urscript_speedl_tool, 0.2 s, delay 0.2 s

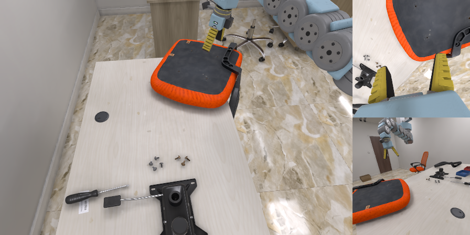R 143 529 811, -16 99 -3, 54 11 84, 92. Base. Camera 854, -1 78 63, 100 2 0

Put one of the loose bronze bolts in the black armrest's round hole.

speedl(in_tool([0.000, 0.000, 0.000, 0.00, 0.00, 0.00]), a=5)
rq_move(0)
set_base([0.274, 0.000, 0.00])
